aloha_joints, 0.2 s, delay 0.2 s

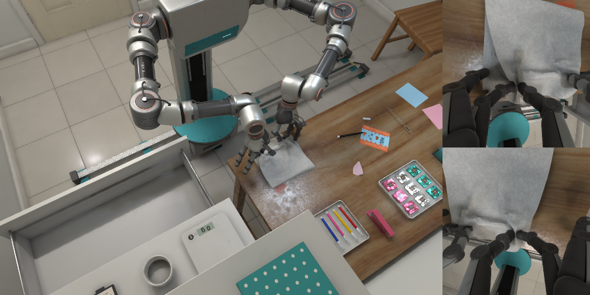R joints 90 27 -95 100 87 -73 152, 627 -71 794, 10 19 -98, 20 -97 -17, 0, tips 0 -11 145, 23 100 132, 0 7 145, -23 99 132. L joints 95 26 -104 89 -96 59 -27, 610 50 782, 30 -22 -93, -8 -98 21, 1, tips 0 11 145, 23 -53 147, 0 -8 145, -23 -43 145. Torso joints 534. Base. Camera 1044 -497 1857, -42 25 -87, 50 86 1
[1.663, 0.460, -1.823, 1.554, -1.668, 1.024, -0.473, 0.01, 0.000, 0.011, 0.145, 0.023, -0.053, 0.147, 0.000, -0.008, 0.145, -0.023, -0.043, 0.145, 1.567, 0.469, -1.655, 1.742, 1.511, -1.276, 2.659, 0.00, 0.000, -0.011, 0.145, 0.023, 0.100, 0.132, 0.000, 0.007, 0.145, -0.023, 0.099, 0.132, 0.534, 0.000, 0.000, 0.000]

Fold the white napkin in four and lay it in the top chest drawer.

[1.657, 0.461, -1.823, 1.551, -1.670, 1.016, -0.477, 0.00, 0.000, 0.008, 0.144, 0.023, -0.053, 0.147, 0.000, 0.000, 0.142, -0.023, -0.031, 0.150, 1.565, 0.468, -1.655, 1.737, 1.513, -1.275, 2.655, 0.00, 0.000, -0.008, 0.144, 0.023, 0.102, 0.129, 0.000, 0.001, 0.142, -0.023, 0.099, 0.132, 0.534, 0.000, 0.000, 0.000]
